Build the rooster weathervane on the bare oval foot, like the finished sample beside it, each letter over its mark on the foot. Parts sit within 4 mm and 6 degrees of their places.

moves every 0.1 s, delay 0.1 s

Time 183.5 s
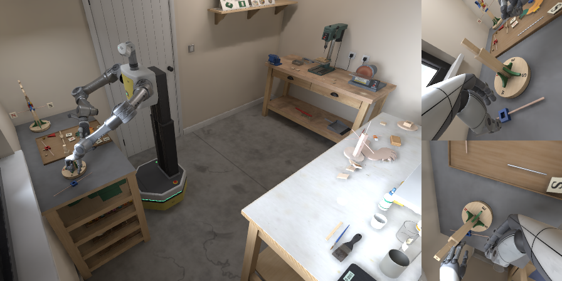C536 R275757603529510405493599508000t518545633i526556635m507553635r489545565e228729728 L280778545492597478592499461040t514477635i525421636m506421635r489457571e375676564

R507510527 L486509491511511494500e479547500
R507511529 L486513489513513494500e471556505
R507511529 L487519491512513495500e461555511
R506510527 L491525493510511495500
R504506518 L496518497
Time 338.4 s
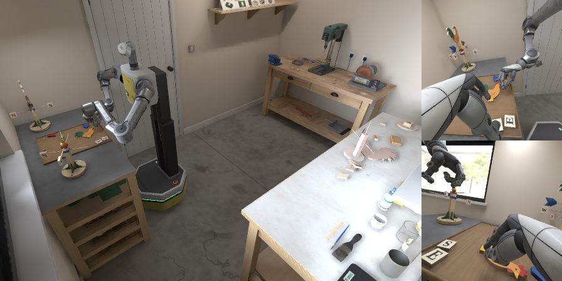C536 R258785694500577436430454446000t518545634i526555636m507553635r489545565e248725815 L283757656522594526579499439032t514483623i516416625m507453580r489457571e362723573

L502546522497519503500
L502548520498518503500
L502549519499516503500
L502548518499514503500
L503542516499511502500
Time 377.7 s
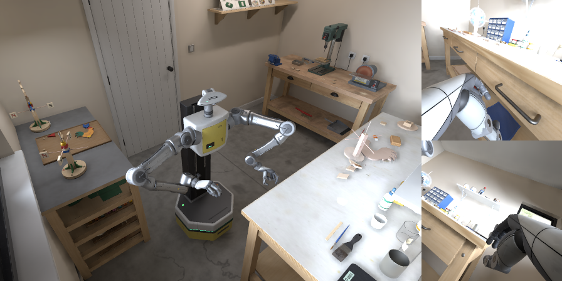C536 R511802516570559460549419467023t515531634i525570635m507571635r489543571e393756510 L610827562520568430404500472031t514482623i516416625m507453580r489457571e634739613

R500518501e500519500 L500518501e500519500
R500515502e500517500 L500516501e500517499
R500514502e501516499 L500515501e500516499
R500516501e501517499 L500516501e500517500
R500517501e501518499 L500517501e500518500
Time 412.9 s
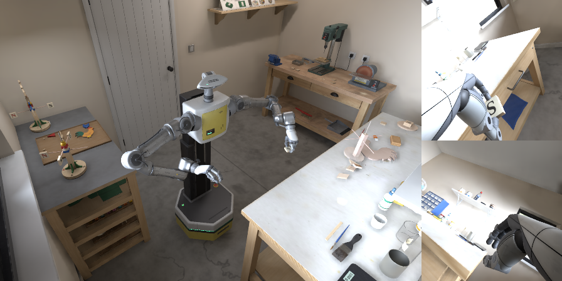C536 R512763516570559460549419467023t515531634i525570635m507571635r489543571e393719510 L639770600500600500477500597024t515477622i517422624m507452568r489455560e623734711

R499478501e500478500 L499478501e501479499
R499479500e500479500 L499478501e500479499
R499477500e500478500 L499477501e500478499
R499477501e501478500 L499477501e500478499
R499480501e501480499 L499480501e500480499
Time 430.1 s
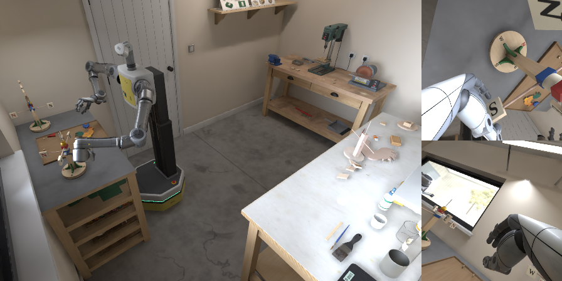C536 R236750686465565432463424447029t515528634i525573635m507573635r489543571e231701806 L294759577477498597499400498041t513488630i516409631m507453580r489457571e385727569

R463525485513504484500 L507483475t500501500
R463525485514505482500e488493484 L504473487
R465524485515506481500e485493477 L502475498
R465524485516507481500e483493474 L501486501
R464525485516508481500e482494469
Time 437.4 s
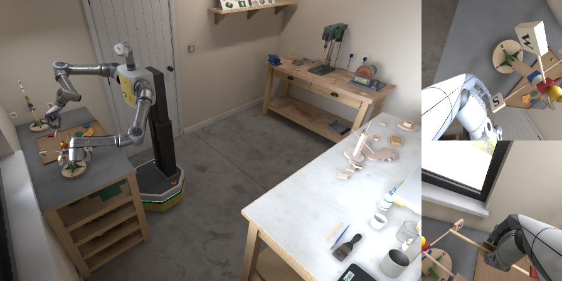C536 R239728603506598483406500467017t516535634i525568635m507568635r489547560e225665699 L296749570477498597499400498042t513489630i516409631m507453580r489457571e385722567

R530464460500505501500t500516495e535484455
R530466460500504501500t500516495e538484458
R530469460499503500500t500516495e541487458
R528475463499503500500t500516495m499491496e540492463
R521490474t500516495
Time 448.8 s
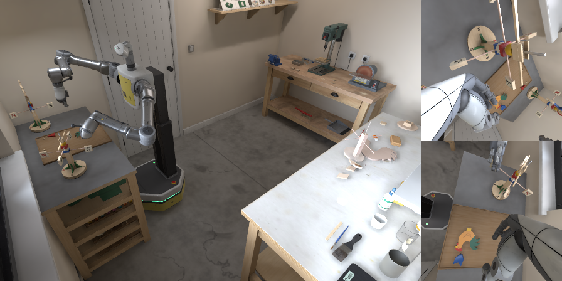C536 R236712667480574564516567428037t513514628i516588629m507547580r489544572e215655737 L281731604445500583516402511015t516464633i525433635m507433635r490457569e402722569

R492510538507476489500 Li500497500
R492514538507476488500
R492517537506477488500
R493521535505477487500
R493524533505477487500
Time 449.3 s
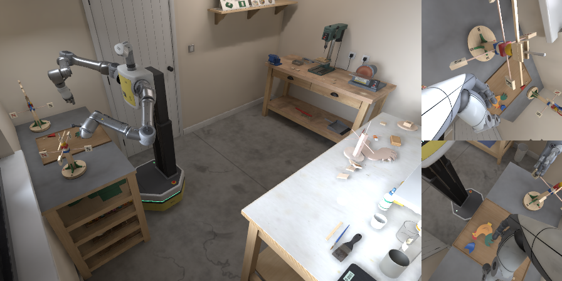C536 R231720686468573561557566451037t513514628i516588629m507547580r489544572e213663751 L281731604445500583516402511023t515469634i525430635m507429635r490457571e402722569

R493527531504477487500
R494529528503477486500
R495532526502478485500
R495535523501478485500e498521512
R495537521500479485500e499520510
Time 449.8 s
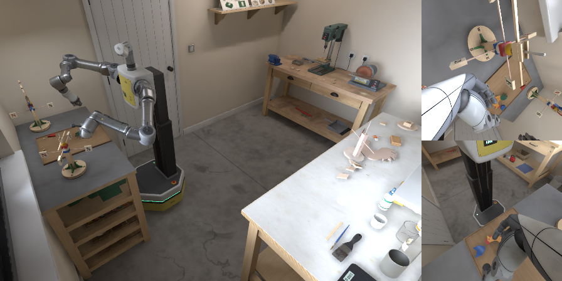C536 R228737700465579550586548484037t513514628i516588629m507547580r489544572e212673761 L281731604445500583516402511023t515469634i525430635m507429635r490457571e402722569

R496539518499480485500
R497541516499480485500
R496543514498481485500
R496545515498482485500
R496546515497482486500
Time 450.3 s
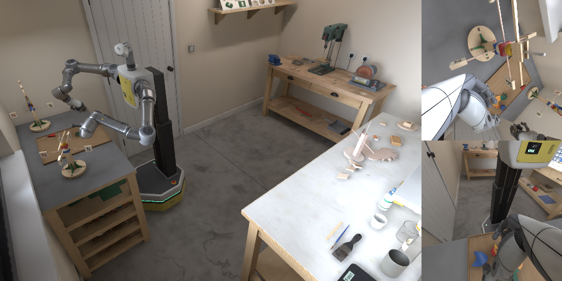C536 R225760707474589536596522515037t513514628i516588629m507547580r489544572e212686764 L281731604445500583516402511023t515469634i525430635m507429635r490457571e401722569

R497547515497483486500
R496548515497485487500e501526498
R496546514497488488500
R497540512497490491500
R498530510498493494500
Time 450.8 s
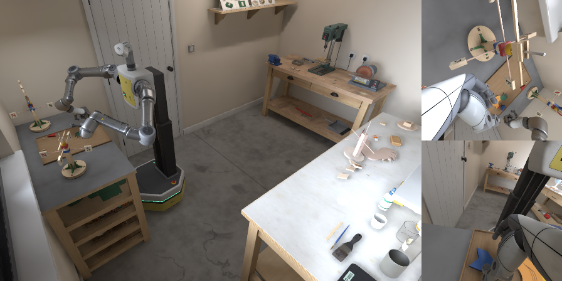C536 R224785714487596527592501539037t513514628i516588629m507547580r489544572e212700765 L281731604445500583516402511023t515469634i525430635m507429635r490457571e402722569

R500515505
R501504502499499500500
hold
hold
hold
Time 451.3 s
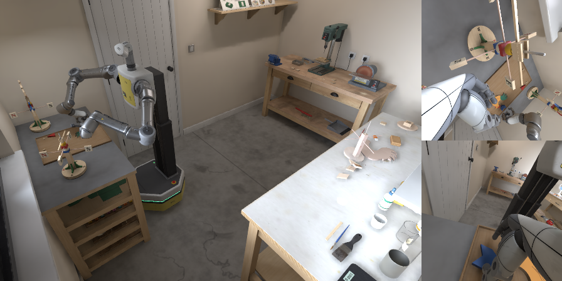C536 R223789715489596525591500542037t513514628i516588629m507547580r489544572e213703765 L281731604445500583516402511023t515469634i525430635m507429635r490457571e402722569

R500499500
R501499499 L500500500
R501499499
hold
R501499500
hold
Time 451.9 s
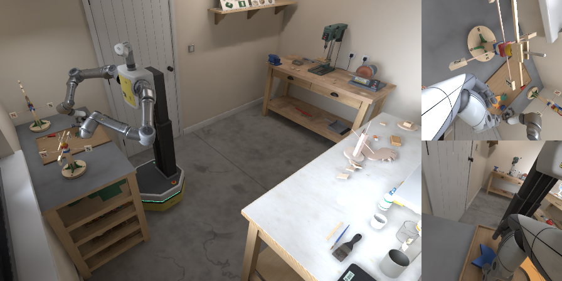C536 R223789715489596525591500541037t513514628i516588629m507547580r489544572e213703765 L280731604445500583516402511023t515469634i525430635m507429635r490457571e401722569

hold
R501506501
R502514500
R502518500
R501517500
R501513501
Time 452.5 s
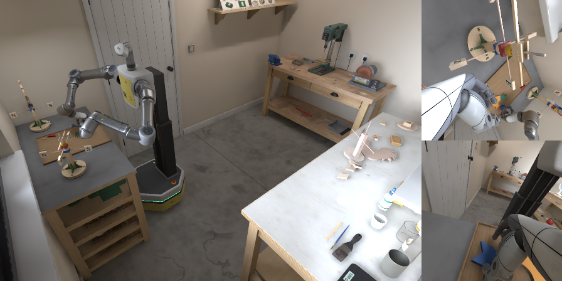C536 R224794714489596525591500541037t513514628i516588629m507547580r489544572e213707763 L280731604445500583516402511023t515469634i525430635m507429635r490457571e401722569

R501510501
R501507501
R501505501
hold
R501500500
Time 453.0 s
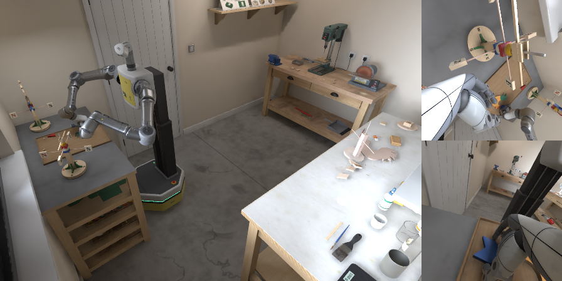C536 R224799715489596525591500541037t513514628i516588629m507547580r489544572e214709763 L281731604445500583516402511023t515469634i525430635m507429635r490457571e401722569

Rt500500499i500499499
Rt501504496i500496496
Rt500503500i500496500m500500499r500500499
Rt500499501i500499500m500501500
Rt500501498i500499498
Rt500501500i500498499m500500499
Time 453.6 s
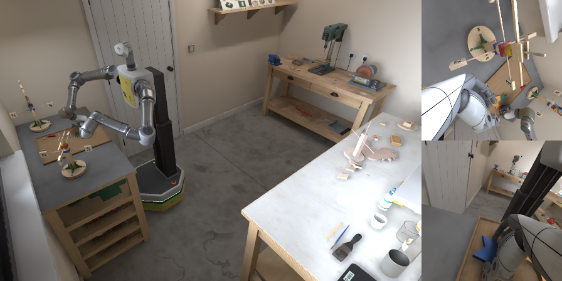C536 R224799714489596525591500541034t514516626i516584626m507548580r489544571e214709763 L281731604445500583516402511023t515469634i525430635m507429635r490457571e401722569

Rt500499500i500501500m500499500r500500501
Rt500500499i500501500
Rt500504499i500497499m500500499r500500499
Rt501508499i501493498m500500497r500500497
Rt500501498i500500499m500500501r501500500
R500501501t500501500i500499500m500500501r500500501
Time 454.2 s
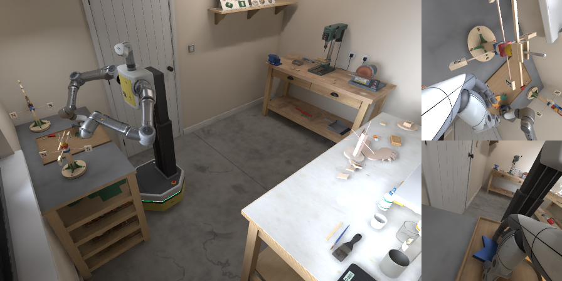C536 R224799714489596525591500541030t514518625i517583625m507547578r489544570e214709763 L281731604445500583516402511023t515469634i525430635m507429635r490457571e401722569

R500503501t500504499i500495499m500500498r500500499
Rt500506500i501493499r500500497
Rt500506499m500500496r500500497
Rt500506499m500500497r500500497
Rt500506499m500500497r500500497
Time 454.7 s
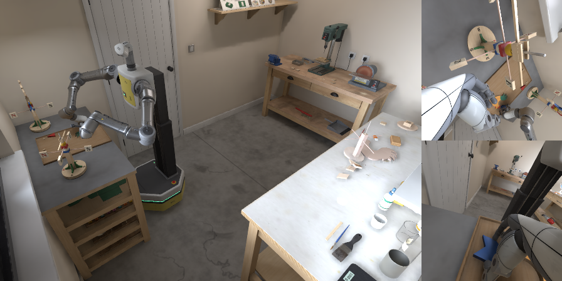C536 R224800714489596525591500541030t514519624i517583625m507547575r489544567e214710762 L281731604445500583516402511023t515469634i525430635m507429635r490457571e401722569

R501500501t500506499m500500497r500500497
R501497501
R501493501t500506500m500500497r500501497
R501486501t500506499i500493498m500500497
R501480500
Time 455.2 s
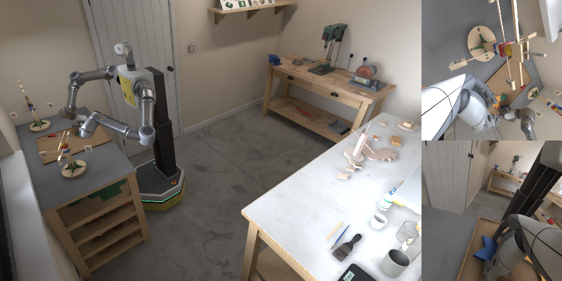C536 R224796715489596525591500541030t514519624i516582625m507547570r489545562e214708763 L280731604445500583516402511023t515469634i525430635m507429635r490457571e401722569

R501476500t500506499m500501498r500501498
R500477501
R500486501
Rt500507499m500501499r500501499
hold
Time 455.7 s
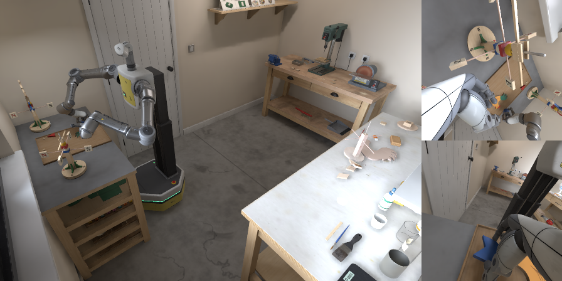C536 R224789714489596525591500542031t514518624i516582624m507549568r489546560e213703765 L281731604445500583516402511023t515469634i525430635m507429635r490457571e401722569

hold
Rt500507499i501494499
Rt500507499
R505494493500502501500t500507499
R510488482499504502500t500507499e497495486
R516482470498508504500t500506499
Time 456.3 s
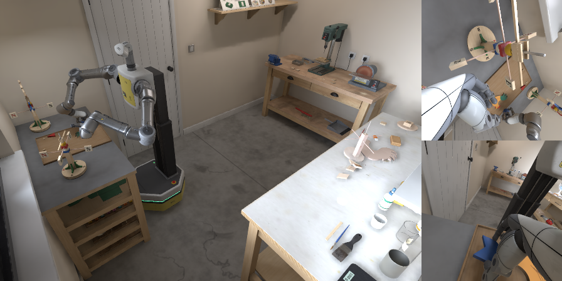C536 R225787711488596525592501539031t514519624i516582625m507549568r489546560e212703763 L280731604445500583516402511023t515469634i525430635m507429635r490457571e401722569

R520478462497512505500t500506499
R522476458496515506500t500507499
R521475457496517507500t500507499
R521476459495519507500t500506499
R520476460495521506500t500506499
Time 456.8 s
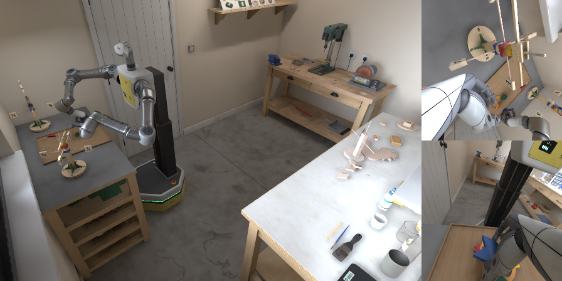C536 R235775689483596523598514512031t514519624i516582625m507549568r489546560e211699753 L281731604445500583516402511023t515469634i525430635m507429635r490457571e401722569

R520477461495522505500t500506499e498491485
R519477461494522505500t500506499
R519477462494523504500t500506499
R518477463494524503500t500506499
R517477463494524502500t500506499
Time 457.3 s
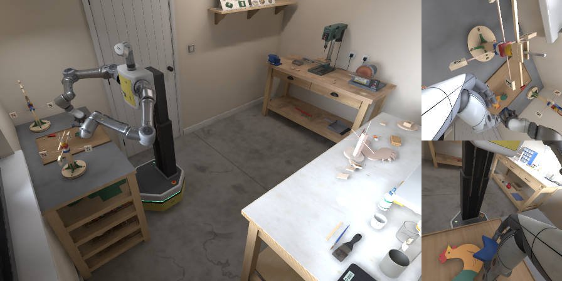C536 R244764671484596522594522475031t514519624i516582625m507549568r489546560e210695746 L281731604445500583516402511023t515469634i525430635m507429635r490457571e401722569

R518478463493524501500t500506499
R518478463493524500500t500506499
R518478463493524499500t500506499
R518478463493523498500t500506499
R517477463492523497500t500506500e501496485
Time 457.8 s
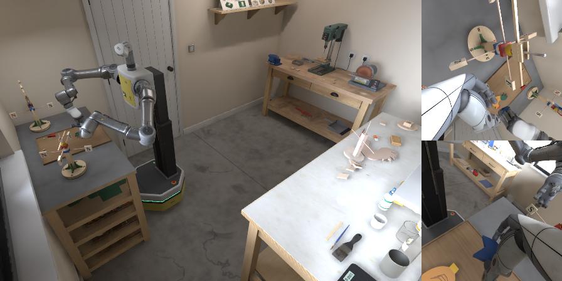C536 R254753651491598518575518436031t514519624i516582625m507549568r489546560e211693738 L281731604445500583516402511023t515469634i525430635m507429635r490457571e401722569

R518476462492522496500t500506500e502498482
R518476462492522496500t500506499
R518476461492521495500t500507499
R519476460492519495500t500507499
R519475460493517495500t500507499
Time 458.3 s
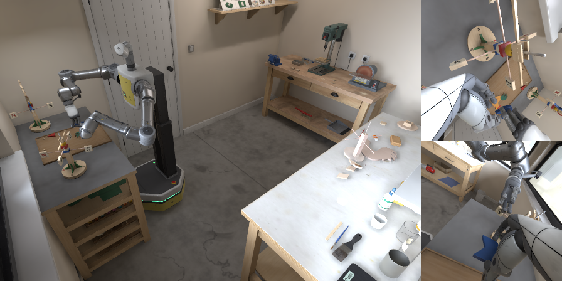C536 R263741630504600507545505411031t514519624i516582625m507549568r489546560e212693726 L281731604445500583516402511023t515469634i525430635m507429635r490457571e401722569

R519475459493516495500t500506499
R518477463494513495500t500506499
R515481470495509496500t500507499
R509488482496505498500t499507499
R503494493t499506499
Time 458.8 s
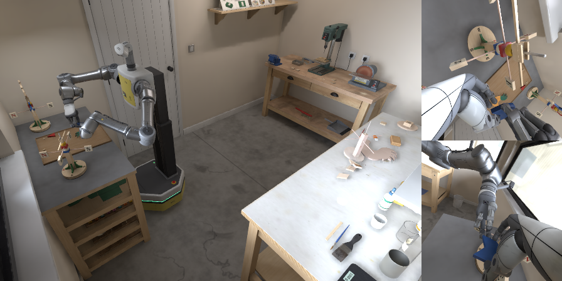C536 R273730609512599496524493403031t514519624i516582625m507549568r489546560e216694712 L281731604445500583516402511023t515469634i525430635m507429635r490457571e401722569

R500498501499501500500t499506499
Rt499506499
R500500502t499507499
Rt499507499 L497499505
Rt499506499 L493499511501500499500
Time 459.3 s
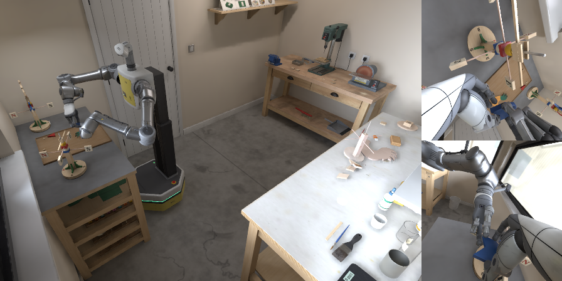C536 R273730609512599495523493403031t514519624i516582625m507549568r489546560e216695712 L281731604445500583516402511023t515469634i525430635m507429635r490457571e401722569

Rt499506499 L491499515
Rt499506499 L491499515
Rt499507499 L493499513
Rt499507499 L495499511
Rt499506499 L496499509
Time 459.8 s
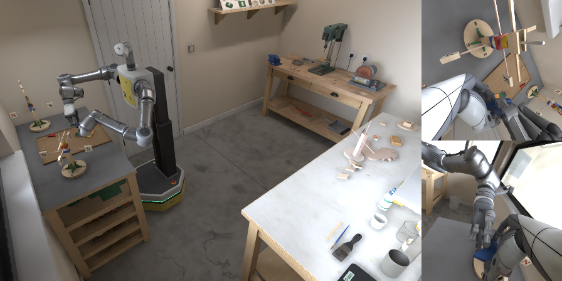C536 R273730609512599495523493403031t514519624i516582625m507549568r489546560e216695712 L276731610445500583515402510023t515469634i525430635m507429635r490457571e396724569

Rt499506499i501493498 L497499507
Rt499506499
Rt499507499
Rt499507499i501494499 Lt500498500m500501500
Rt499507499 Lt501495500i500503500m500505500
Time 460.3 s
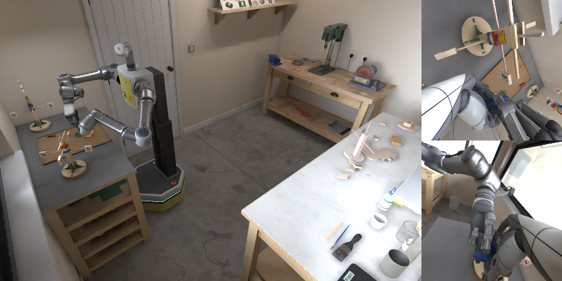C536 R273730609512599495523493403031t514518624i517582624m507549568r489546560e216695712 L275731612445500583515402510022t515468635i525430635m507430635r490457571e395724569

Rt499507499 Lt501494500i500504500m500505500
Rt499507499 Lt501494500i500504500m500505500
Rt499507499 Lt501495500i500504500m500505500
Rt499507499 Lt501495500i500504500m500505500
Rt499507499 Lt500500499i500504500m500501499
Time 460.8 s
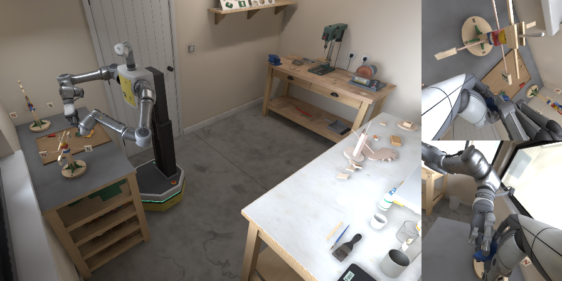C536 R273730609512599495523493403031t514518624i517582624m507549568r489546560e216695712 L275731612445500583515402510010t516462635i525436635m507436636r490457571e395724569

Rt499507499 Lt500500499i500505500m500500499
Rt499507499 Lt501493498i500501499m500504498
Rt499507499 Lt502485496i499503498m500507498r500499498
Rt499507499 L500499502t502480493i498506497m499509496r500500497
Rt499507499 Lt502481493i499507497m499509496r500500497
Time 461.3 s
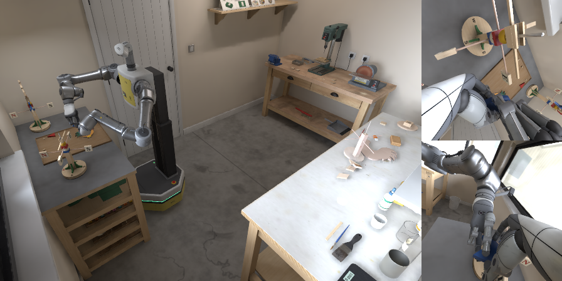C536 R273730609512599495523493403031t514518624i517582624m507549568r489546560e216695712 L275731612445500583515402510007t517461634i525437635m507437635r489456569e395724569

Rt500507499 Lt502482494r500500497
Rt501508497i501493497 Lt501483494i499509497m500510496r500500497
Rt501508497 Lt501483495r500500497
Rt501507498 Lt501483495r500499497
Rt500507499 Lt501483494r500499497
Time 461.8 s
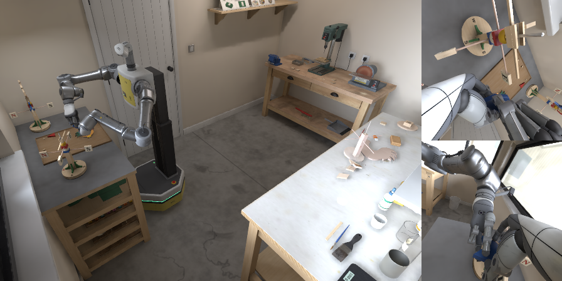C536 R273730609512599495523493403029t515520622i517580623m507549568r489546560e216695712 L275731612445500583515402510007t517460635i526437635m507437636r489456564e395724569

Rt500505499i500495499 Lt501483494r500499497
Rt500501500i500499500 Lt501483494
Rt500500501i500501500 Lt501483494r499499498
Rt500500501 Lt501483494
Rt500499501i500502500 Lt501483494r500498499
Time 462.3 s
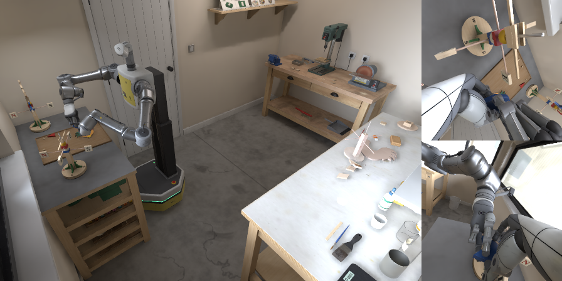C536 R273730609512599495523493403030t514518623i517581623m507549568r489546560e216695712 L275731612445500583515402510007t517460634i526436635m507437636r489454561e395724569

Rt500499501 Lt501483494i498508497
Rt499496504i500504503 Lt501483494
Rt498489508i500508508m500499504r500498504 Lt501483494m499511495
Rm500499506r500499506 Lt501483494
Rt499498502m500500506r500499507 Lt501483494
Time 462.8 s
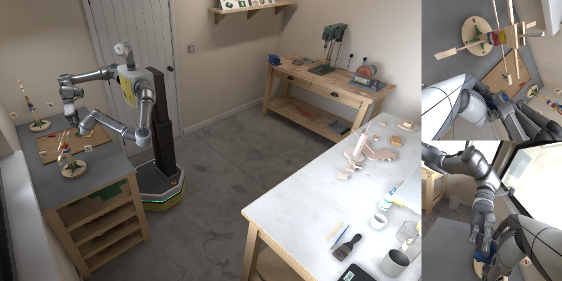C536 R273730609512599495523493403045t512508631i517590631m507548573r489545565e216695712 L275731612445500583515402510007t517460634i525436635m507437636r489453560e395724569

Rt500499500i500501501m500500507r500499506 Lt501483494
Rt500502499i499500500m500499506r500499505 Lt501483494
Rt500501499 Lt501483494
Rm500500502 Lt501483494
R499497502m500500501 Lt501483494
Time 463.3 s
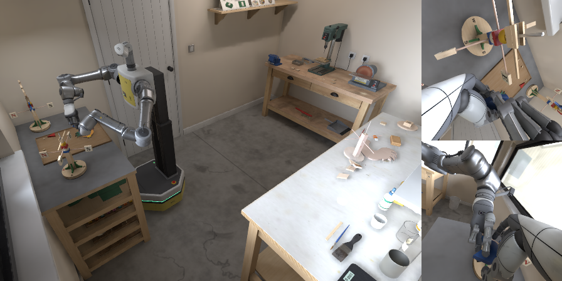C536 R273730609512599495523493403042t512511630i516590631m507547579r489544571e216695712 L275731612445500583515402510007t517460634i525436635m507437636r489453560e395724569

R496490501 Lt501483494
R492482501 Lt501484494
R489476501 Lt501484494
R486476505 L504498503499500500500t501483494
R480484516 L516495505496501502500t501483495
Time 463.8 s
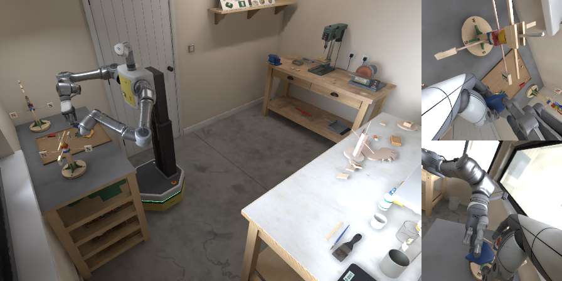C536 R267721610512599495523493403042t512511630i516590631m507547580r489544571e216689714 L276731612445501583515402511007t517460634i525437635m507437636r489453560e396724569

R477493526 L528491505492504505500t501483495
R480502529e491498532 L536487498487506507500t501483494i499507498
R486507525e494501525 L536487487484508509500t501483494
R492505513 L526490471481509510500t501483494
L514493458479510510500t501483494
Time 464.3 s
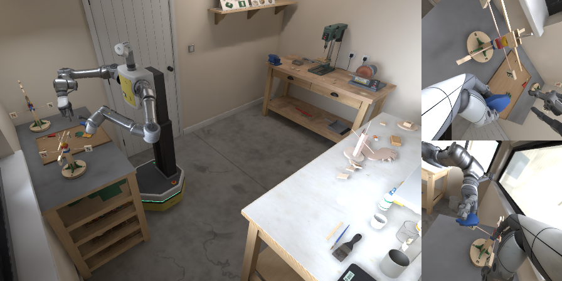C536 R259722621512599495523492403042t512511630i516590631m507547580r489544571e212688727 L292727604454517587532411534007t517460635i525436635m507437636r489453560e412715569

L505495454478511509500t501483494m499511494
L501496457478512509500t501483494
L499496460477512509500t501483494
R501499504 L498495462476512508500t501483494
L497496463475512507500t501483494
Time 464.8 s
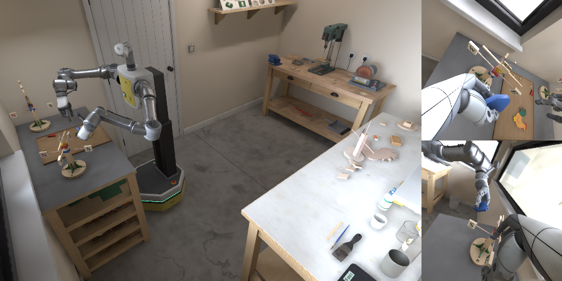C536 R259722620512599495523493403042t512511630i516590631m507547580r489544571e212688727 L293726581468546583554437556007t517460635i525436635m507438635r489453560e411710568

L496497463474512507500t501483494
L494499463475511506500t501483494
L493500464475512505500t501483494
L491501466474512504500t501483494
L490502466474512503500t501483494
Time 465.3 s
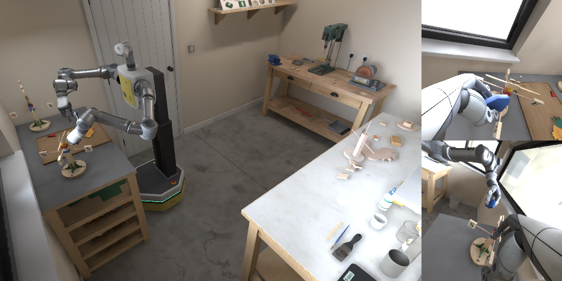C536 R259722620512599495523493403042t512511630i516590631m507547580r489544571e212688727 L290728560479577560572471563007t517460635i525436635m507438635r489453560e404708566

L488503466475512502500t501483494
L485505466475511501500t501483494
L481508465475511500500t501483494
L478510465476511499500t501483494
L475512466478510499500t501483494
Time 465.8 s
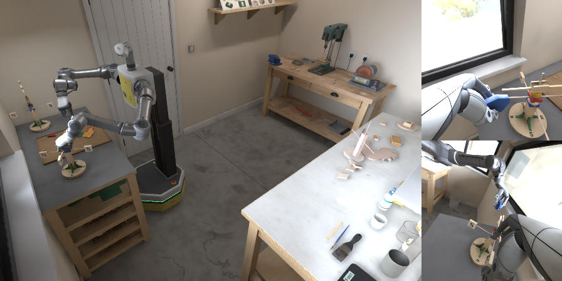C536 R259722620512599495523493403042t512511630i516590631m507547580r489544571e212688727 L283732541488595530584494554007t517460635i525436635m507438635r489453560e393708564

L475512473482508499500t501483494
L478509491487505499500t501483494
L483505506492503500500t501483494
L491501510496501501500t501483494
Lt501483494
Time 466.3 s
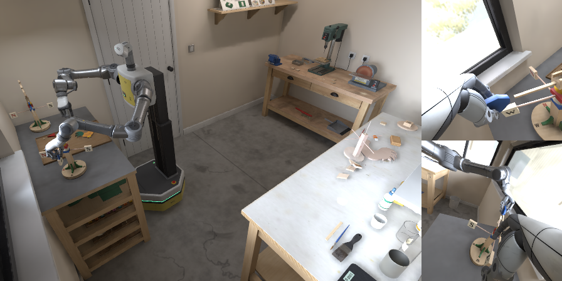C536 R259722620512599495523493403042t512511630i516590631m507547580r489544571e212688727 L273737535491599511589503546007t517460635i525436635m507438635r489453560e384710564

Lt501483494
L500499501t501483494
Lt501483494
Lt501483494
L499498503t501483494
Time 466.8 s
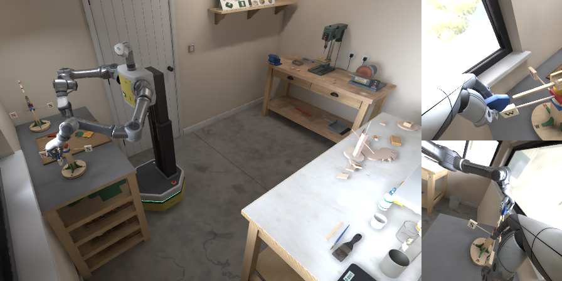C536 R259722620512599495523493403042t512511630i516590631m507547580r489544571e212688727 L273737535491599511589503546007t517460635i525436635m507438635r489453560e384711564

R500499503 Lt501483494
L500498502t501483494
Lt501484494
Lt500484494
Lt501483494
L501498503499501500500t501483494
L502497504498503500500t501483494
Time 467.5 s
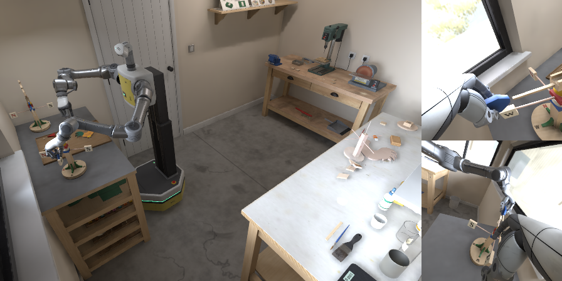C536 R259722620512599495523493403042t512511630i516590631m507547580r489544571e212688728 L273737535491599511589503546007t517460635i525437635m507438635r489453560e384711564

L502497504498503500500t500483494
Lt500483494
Lt500483494
Lt500483494
Lt500483494
Lt500483494
L500499504t500483494
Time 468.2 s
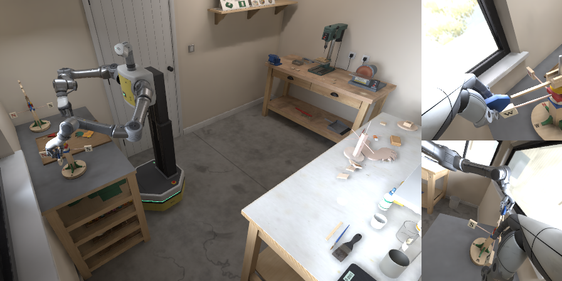C536 R259722620512599495523493403042t512511630i516590631m507547580r489544571e212688728 L273736536491599509590504544007t517460635i525437635m507438635r489453560e384710564

L500499505t500483494
L499499505t500483494
L499498504t500483494
Lt500483494
L500500502t500483494
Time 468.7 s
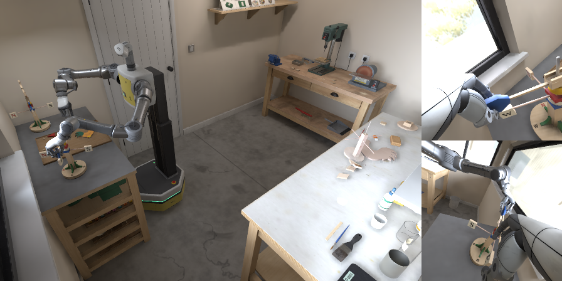C536 R259722620512599495523493403042t512511630i516590631m507547580r489544571e212688728 L273736537491599509590504544007t517460635i525437635m507438635r489453560e384711564

L499500502t500483494
L499500503t500483494
L499499504t500483494
L499500503503503501500t500483494
L498501501507507502500t500483494
